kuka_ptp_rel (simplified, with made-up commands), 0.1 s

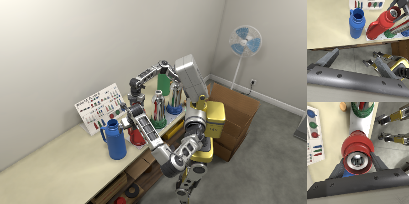R joints 112 26 -101 90 -70 89 163, 456 -85 1132, 0 0 -100, -98 19 0, 71. L joints 138 64 -103 105 -59 89 -5, 405 245 1279, 27 -32 -91, -77 -64 0, 110. Torso joints 482. Base. Camera 146 980 2106, 13 -75 -64, -98 -18 0

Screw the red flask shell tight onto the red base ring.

R: GRIP(85.9)
